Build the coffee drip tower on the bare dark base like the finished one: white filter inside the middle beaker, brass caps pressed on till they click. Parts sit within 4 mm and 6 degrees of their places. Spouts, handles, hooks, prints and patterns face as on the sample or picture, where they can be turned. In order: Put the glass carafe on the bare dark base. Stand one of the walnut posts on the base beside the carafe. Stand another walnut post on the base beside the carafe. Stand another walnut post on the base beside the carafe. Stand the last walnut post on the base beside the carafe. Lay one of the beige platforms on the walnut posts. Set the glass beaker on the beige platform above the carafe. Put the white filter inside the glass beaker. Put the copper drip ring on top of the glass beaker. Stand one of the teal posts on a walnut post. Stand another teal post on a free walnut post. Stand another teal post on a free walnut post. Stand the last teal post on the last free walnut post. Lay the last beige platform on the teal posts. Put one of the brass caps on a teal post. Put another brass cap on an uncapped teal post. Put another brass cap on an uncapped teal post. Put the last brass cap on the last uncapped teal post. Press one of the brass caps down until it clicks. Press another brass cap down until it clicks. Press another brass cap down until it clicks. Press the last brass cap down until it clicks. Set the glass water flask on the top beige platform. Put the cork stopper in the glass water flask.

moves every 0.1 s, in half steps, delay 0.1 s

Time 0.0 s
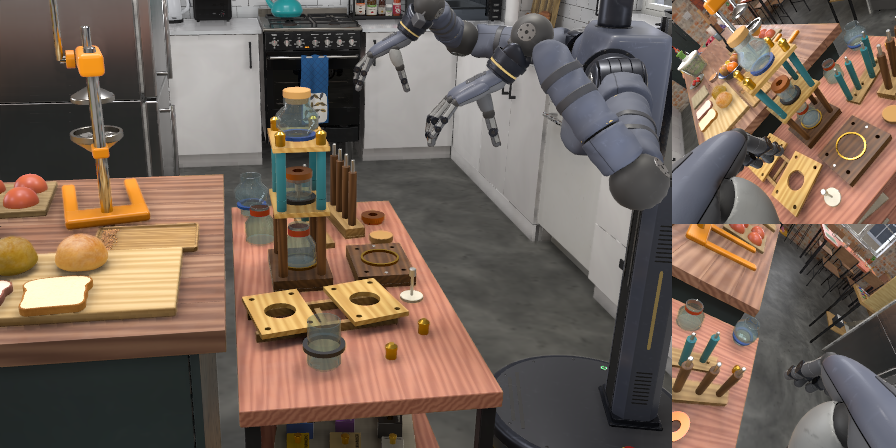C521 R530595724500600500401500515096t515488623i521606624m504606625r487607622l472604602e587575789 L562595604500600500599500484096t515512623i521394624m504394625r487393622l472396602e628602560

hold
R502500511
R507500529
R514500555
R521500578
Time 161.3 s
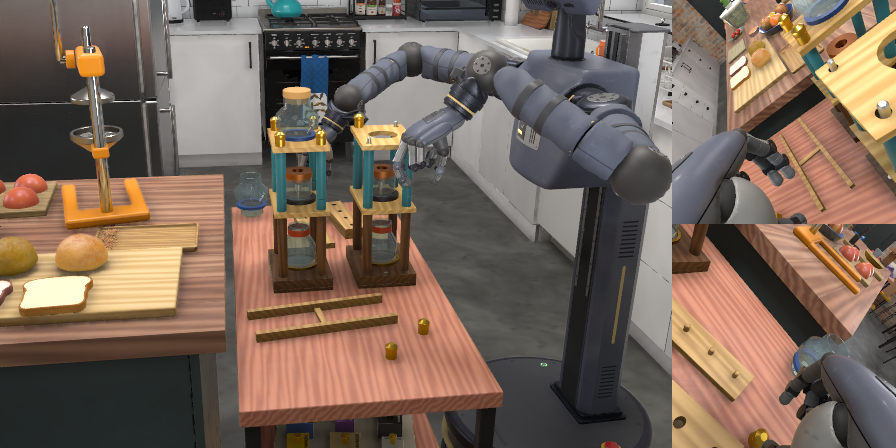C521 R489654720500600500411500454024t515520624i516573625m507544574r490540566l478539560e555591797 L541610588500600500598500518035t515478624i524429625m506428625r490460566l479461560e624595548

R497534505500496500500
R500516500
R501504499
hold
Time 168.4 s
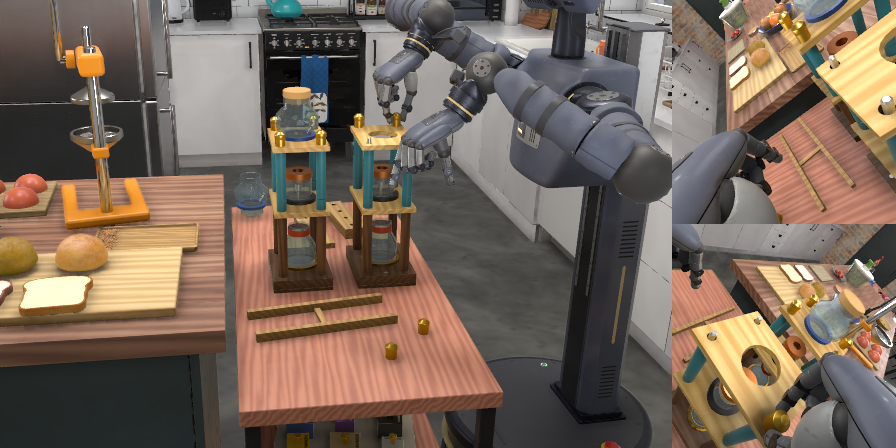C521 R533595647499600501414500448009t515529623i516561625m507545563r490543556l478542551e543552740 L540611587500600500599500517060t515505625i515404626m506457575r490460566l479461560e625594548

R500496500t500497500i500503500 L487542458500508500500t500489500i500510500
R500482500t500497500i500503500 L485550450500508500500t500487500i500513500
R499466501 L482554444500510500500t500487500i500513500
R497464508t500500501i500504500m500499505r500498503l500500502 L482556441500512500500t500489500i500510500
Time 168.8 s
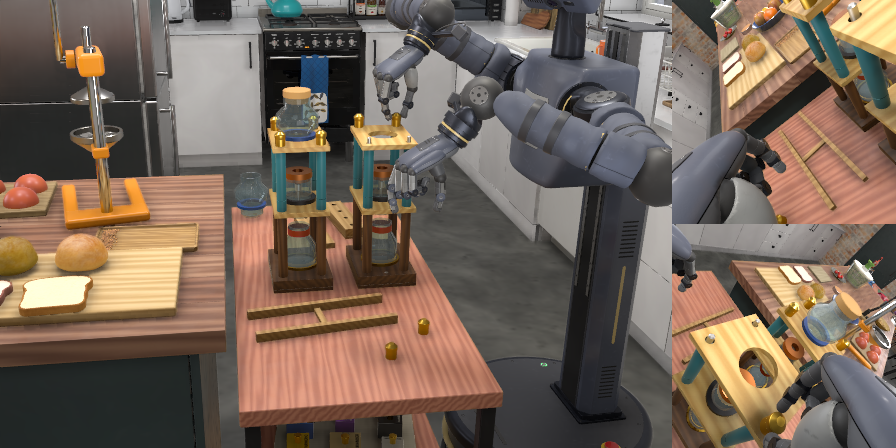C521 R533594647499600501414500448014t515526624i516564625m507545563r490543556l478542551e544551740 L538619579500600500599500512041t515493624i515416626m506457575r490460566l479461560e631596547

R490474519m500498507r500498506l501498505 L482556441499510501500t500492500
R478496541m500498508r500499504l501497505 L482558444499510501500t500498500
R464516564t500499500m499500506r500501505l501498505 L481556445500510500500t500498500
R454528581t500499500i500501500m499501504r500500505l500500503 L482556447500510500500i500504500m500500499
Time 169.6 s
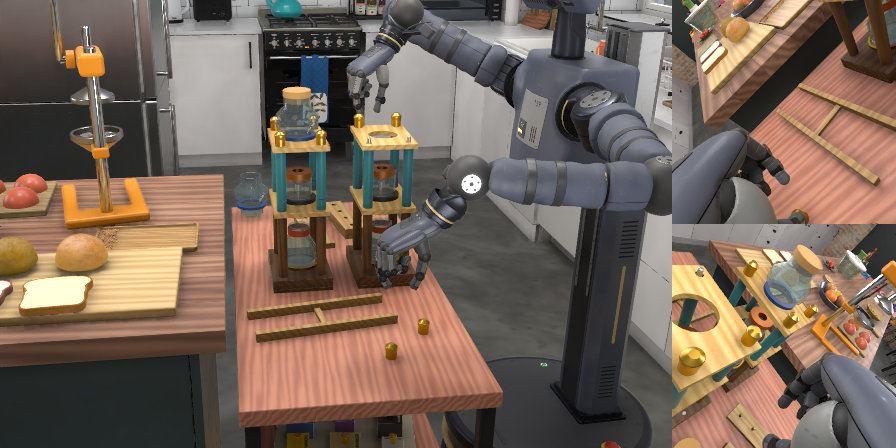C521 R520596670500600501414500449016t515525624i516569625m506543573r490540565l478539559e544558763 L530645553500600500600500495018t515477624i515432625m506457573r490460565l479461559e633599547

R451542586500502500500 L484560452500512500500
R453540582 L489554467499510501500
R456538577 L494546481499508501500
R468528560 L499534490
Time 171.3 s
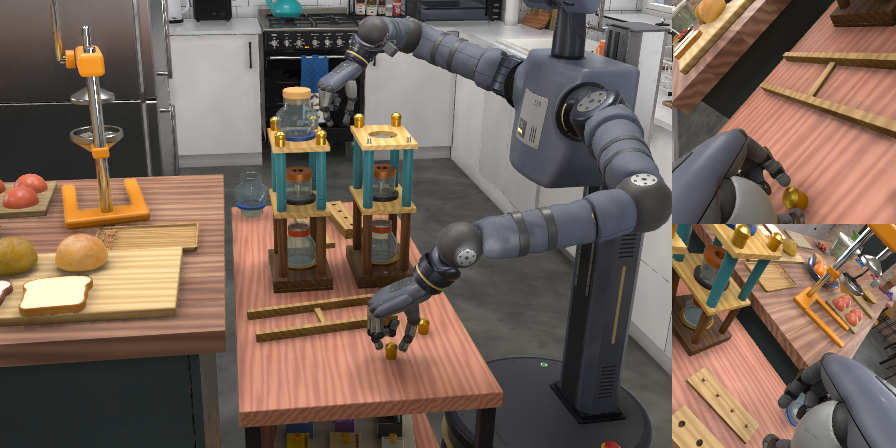C521 R503610699500600500414500449016t515525624i516569625m506543574r490540566l478539560e550573787 L526669542500600500599500484012t515473625i515434626m506457574r490460566l479461560e626607549

L499506501t501495500i501507500
Lt500499500i500503500
Lt501495499i501506498m500500499
Lt501491497i502509496m500500497r500500497l500500497
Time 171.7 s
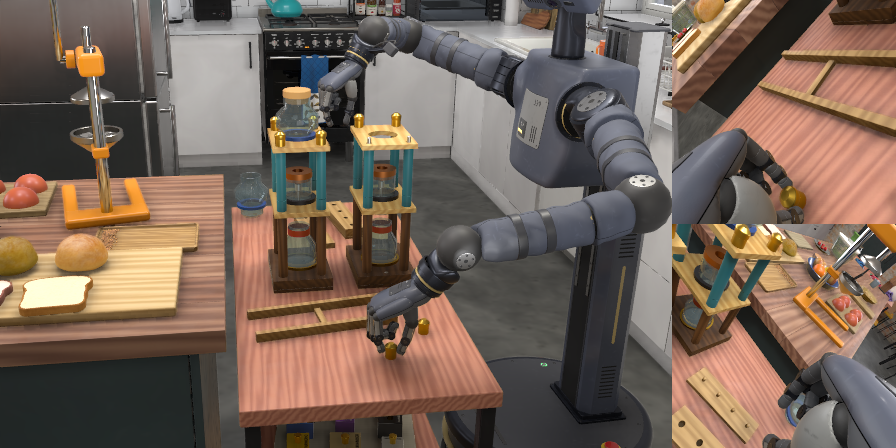C521 R503610699500600500414500449016t515525624i516569625m506543574r490540566l478539560e550573787 L525670542499600500599501484009t515471625i515438627m506457574r490460566l479461560e626608549

Lt501487496i502512496l501500497
L500496500m500500497r500500497
L501480501m500500497r500500497l501499498
L501460504m500500497l500500498
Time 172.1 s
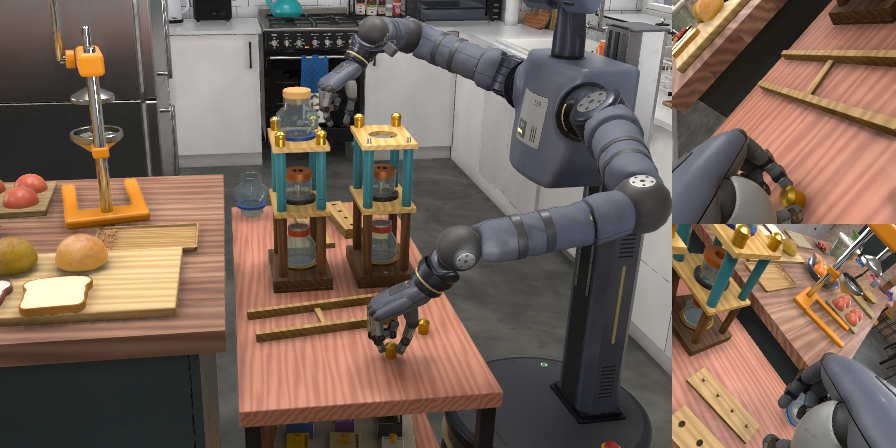C521 R503610699500600500414500449016t515525624i516569625m506543574r490540566l478539560e550573787 L525669542500600500599500484007t515470624i516439626m506457571r490460563l479461557e626608549

L499436520i502512496m500500497r500500497l500500498
L495416537m500500497r500500497l500500498
L493412555
L492416566i501512496m500500497r500499497l500499498
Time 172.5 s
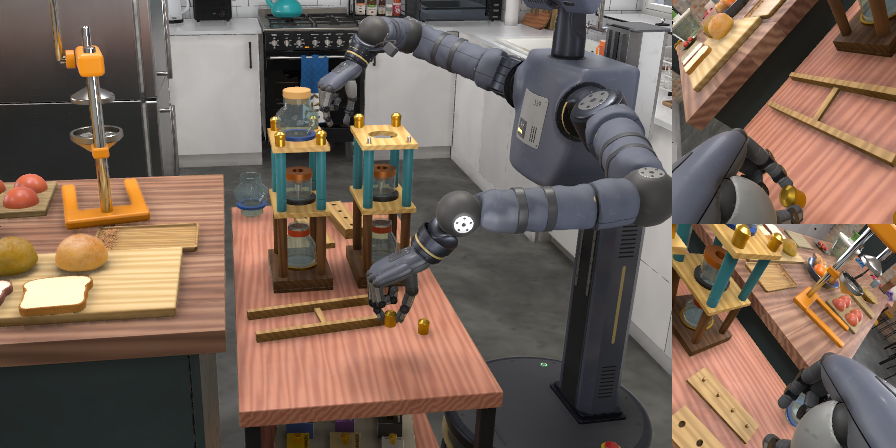C521 R503610699500600500414500449016t515525624i516569625m506543574r490540566l478539560e550573787 L525654548499600499599501485007t515470624i516439626m506456567r490460559l479460554e628604548

L493418570e490478498
L492418572e482482500
L492418569m500499498r499499499l500499499
L493420570501500499500
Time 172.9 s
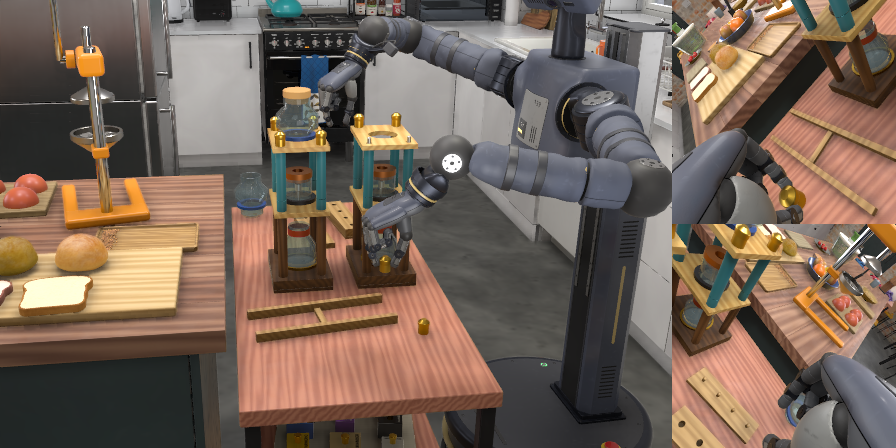C521 R503610699500600500414500449016t515525624i516569625m506543574r490540566l478539560e550573787 L523636564499600499599501485007t515470624i515439626m506456565r490459557l479459552e626600548

L493418570
L490418570r500499499l500499499
L490418570
L492418572
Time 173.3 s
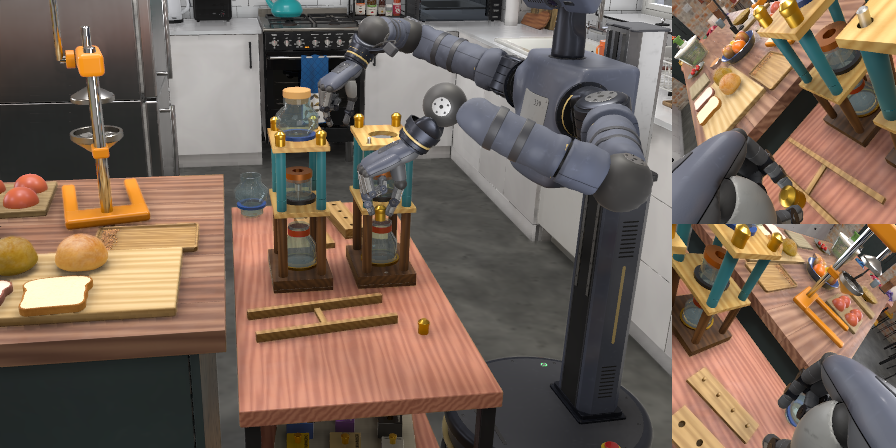C521 R503610699500600500414500449016t515525624i516569625m506543574r490540566l478539560e550573787 L521618579500600500599500485007t515470624i515439626m506455563r490458556l478458551e617599549

L492420572
L493420573e438468520
Re500500500 L491422575e438462526
L491424575e439460530
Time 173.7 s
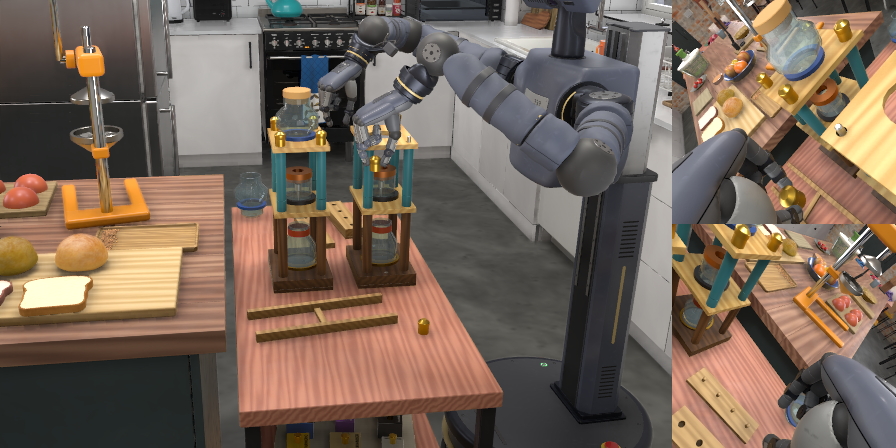C521 R503610699500600500414500449016t515525624i516569625m506543574r490540566l478539560e550573787 L519600595500600500599500485007t515470624i515439626m506455563r490458556l478458551e603594553

L491430575
L493438570
L495460555
L497482535
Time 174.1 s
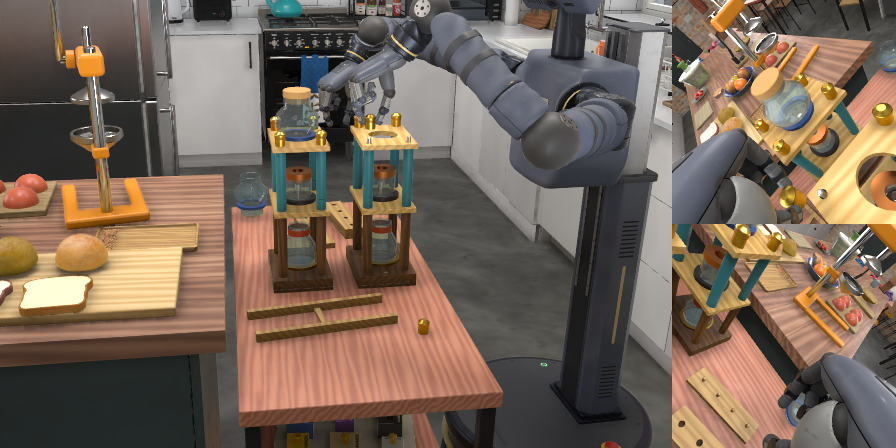C521 R503610699500600500414500449016t515525624i516569625m506543574r490540566l478539560e550573787 L518587610500600500599500485007t515470624i515439626m506455563r490458556l478458551e590585561

L499506517
L498520504
L499516499
L500506500
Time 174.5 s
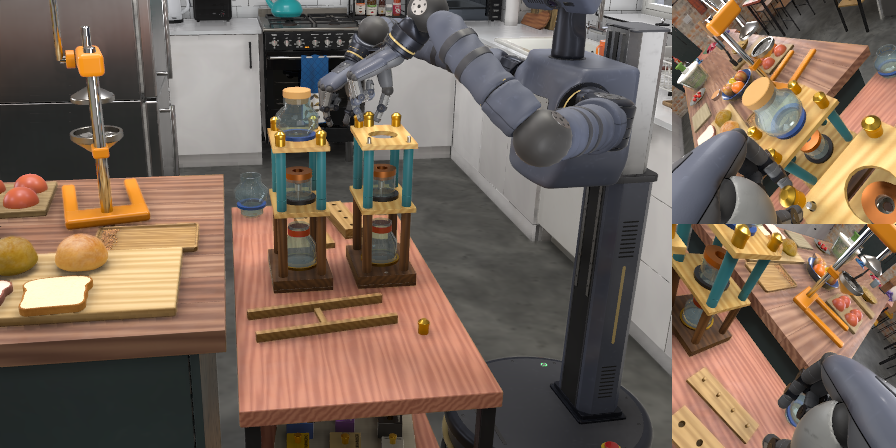C521 R503610699500600500414500449016t515525624i516569625m506543574r490540566l478539560e550573787 L517587615500600500599500485007t515470624i515439626m506455563r490458556l478458551e587584563

hold
hold
L501512499500500503500
L504524499
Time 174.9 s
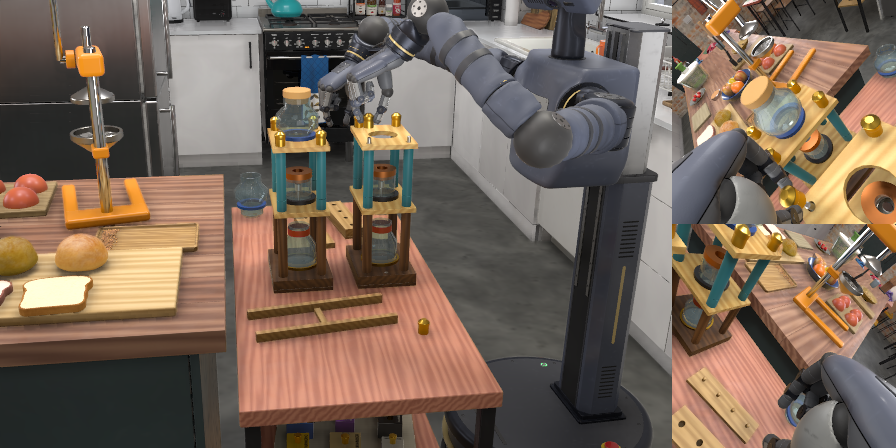C521 R503610699500600500414500449016t515525624i516569625m506543574r490540566l478539560e550573787 L517588615499600500599501485007t515470624i515439626m506455563r490458556l478458551e587585563

L504526499501500501500
L501522499
L500520500
L500518500
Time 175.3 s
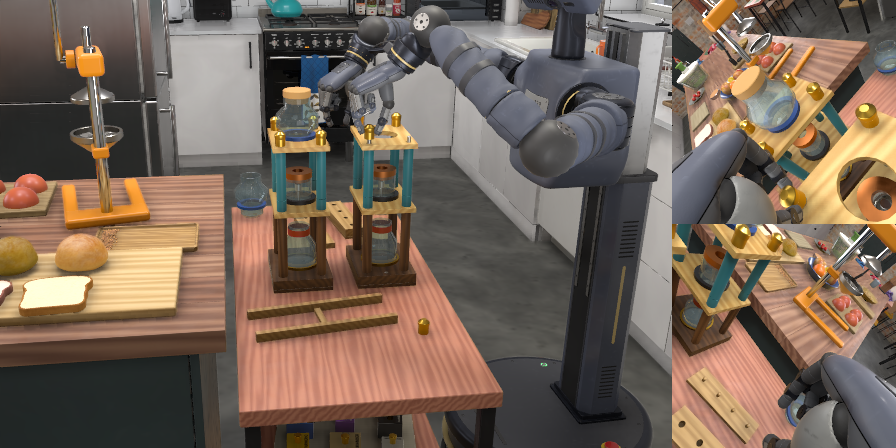C521 R503610699500600500414500449016t515525624i516569625m506543574r490540566l478539560e550573787 L518593614498600500599502485007t515470624i515439626m506455563r490458556l478458551e589588561

L500512500
hold
hold
hold
L500500500t500494499i501506499
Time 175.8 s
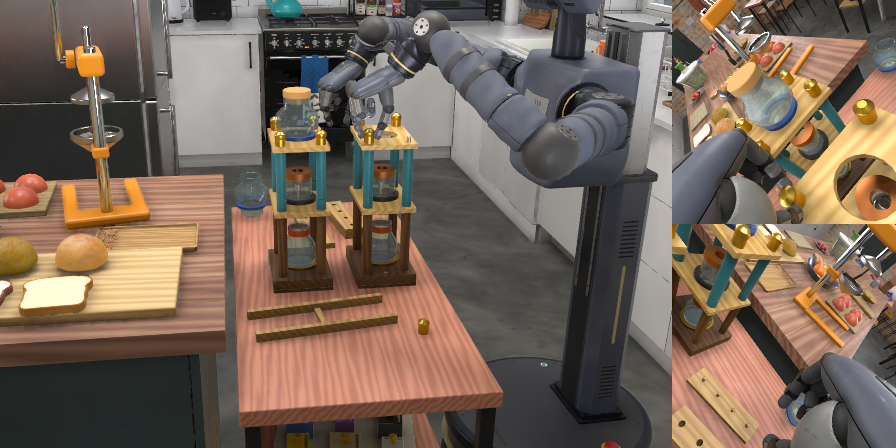C521 R503610699500600500414500449016t515525624i516569625m506543574r490540566l478539560e550573787 L518595614498600500599502485007t515470624i515440625m506455563r490458556l478458551e590589561

L500498500t500499500i500500501
Lt500501500i500499500
L500498500t500503500i500498499
L500484500t500504500i500497499
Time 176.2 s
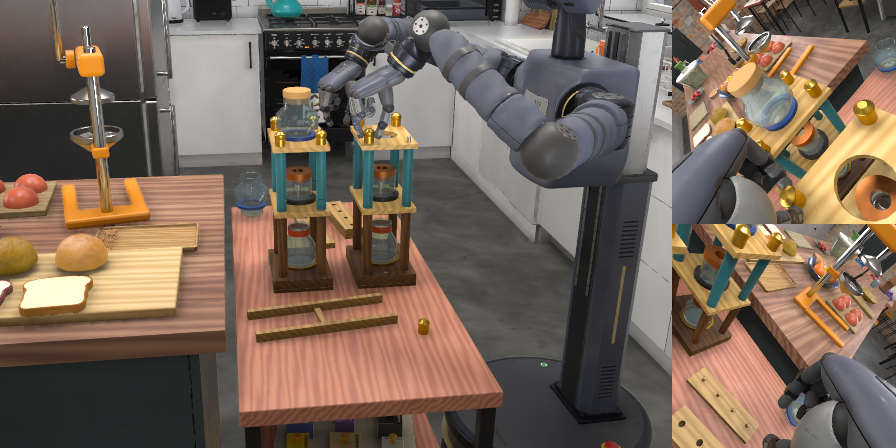C521 R503610699500600500414500449016t515525624i516569625m506543574r490540566l478539560e550573787 L518595614498600500599502485009t515471624i515438626m506455563r490458556l478458551e590589561

L500468500t500508500i499490500m500500502r500501502l500501501
L500468497500506500500t500508500i499489500m500502504r500503503l501502505
L501478489500512500500t500505500i500492500m500501507r500502506l500501503
L501500467500518500500m500500506r500501504l501502505
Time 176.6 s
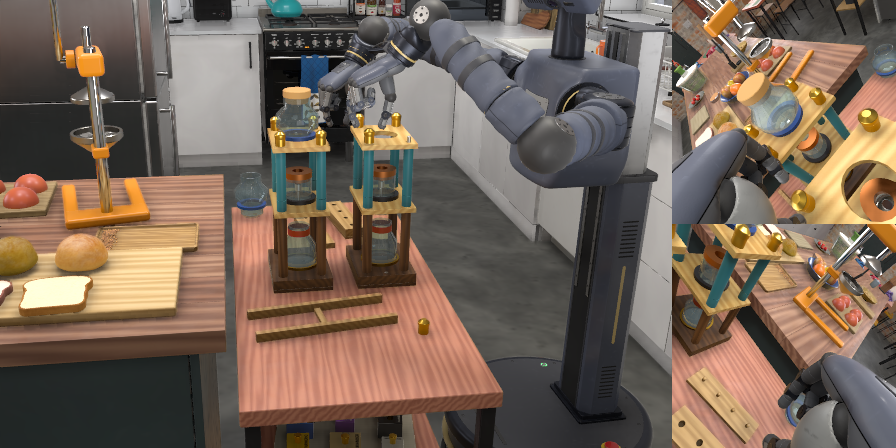C521 R503610699500600500414500449016t515525624i516569625m506543574r490540566l478539560e550573787 L518589614498600500598502481022t515479624i515428626m506457566r490460558l478459554e589587562

L500524446500522500500m500500506r500500503l500500503
L505546434500526500500m500500504r500500502l500500502
L511562428500528500500m500500503r500500502l500500502
L521570433500530500500r500500502e566534468
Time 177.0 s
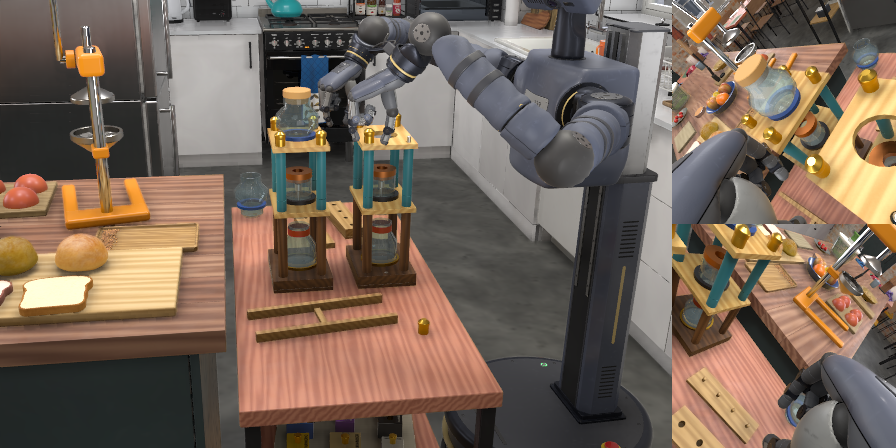C521 R503610699500600500414500449016t515525624i516569625m506543574r490540566l478539560e550573787 L518596602499600501593501464024t515480624i515426626m506457573r490460563l478460557e595591557

L529574439500530500500r500500502e568526471
Re503492500 L533578447499528499500r500500502l501500501
L535580453499528499500
L535582453500530500500l501501501
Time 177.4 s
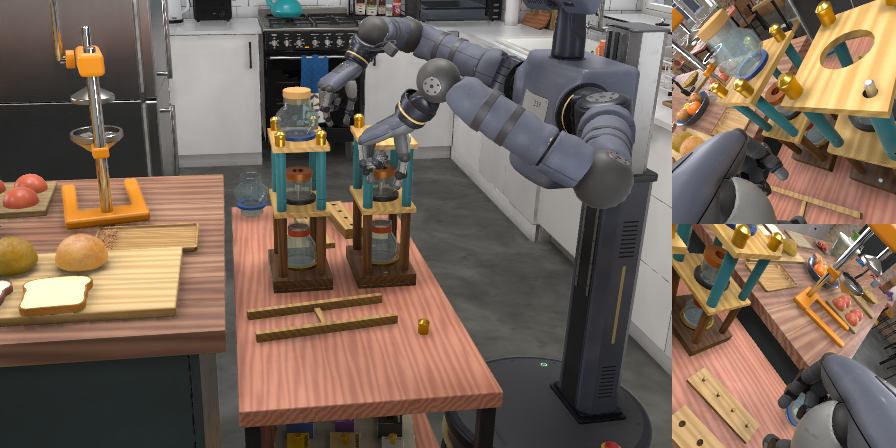C521 R503610699500600500414500449016t515525624i516569625m506543574r490540566l478539560e550573787 L525613589499600500583501444024t515480624i515426626m506457574r490460565l479460559e610598551

L535582453500530500500
L534582451499530501500
L531580451500530500500
L531580451499528499500
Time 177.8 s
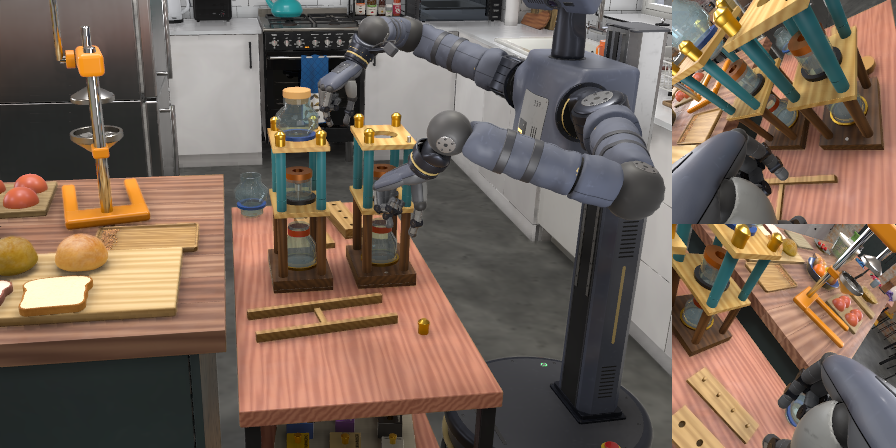C521 R503610699500600500414500449016t515525624i516569625m506543574r490540566l478539560e550572787 L531629579499600500570501429024t515480624i515426626m506457574r490460566l479461560e622602549

L533582452499528499500
L531584454499530499500
L529582458500530500500
L523576469500528500500
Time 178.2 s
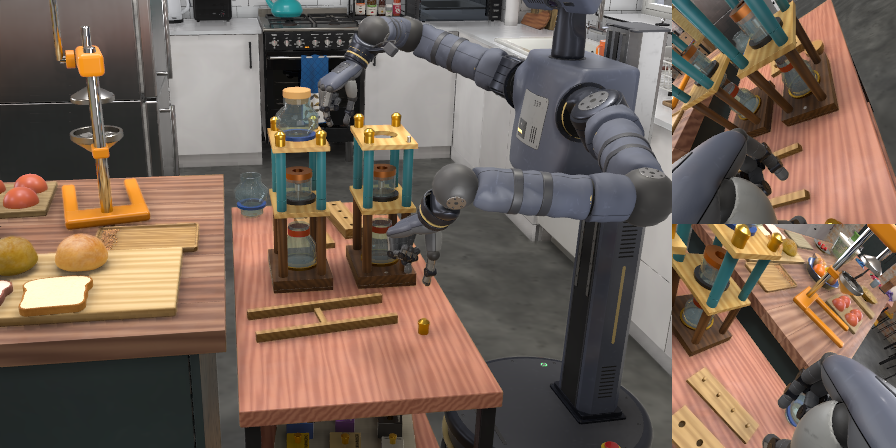C521 R503610699500600500414500449016t515525624i516569625m506543574r490540566l478539560e550572787 L539650567500600500550500414024t515480624i515426626m506457574r490460566l479461560e627605548

L514566480497524500500
L506548492497516500500
L501532499500508500500
L500516500
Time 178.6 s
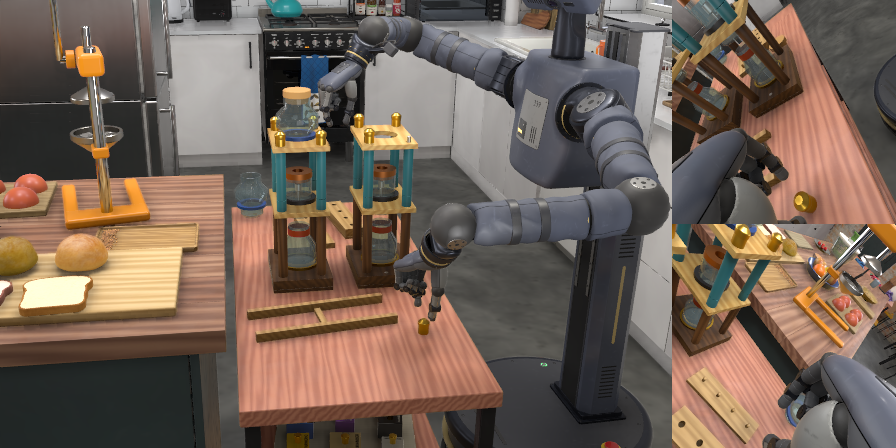C521 R503610699500600500414500449016t515525624i516569625m506543574r490540566l478539560e550572787 L542663564500600500537500407024t515480624i515426626m506457574r490460566l479461560e625609549

hold
hold
hold
L499508501t500495500i500506500
L499518501
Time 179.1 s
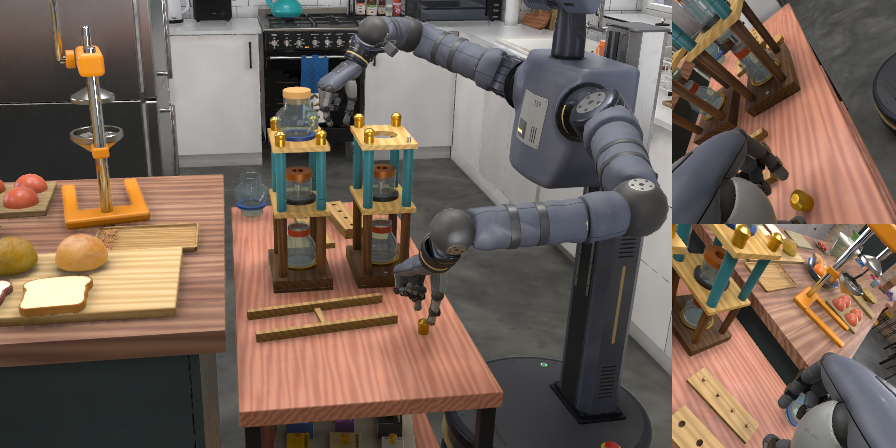C521 R503610699500600500414500449016t515525624i516569625m506543574r490540566l478539560e550572787 L542664564500600500536500407024t515480624i515426626m506457574r490460566l479461560e625610549

L499522501t500495500i500506500
L500522500t500496500i500506500e497498500
L500518500t500496500i500506500
L500510500t500496500i500506500
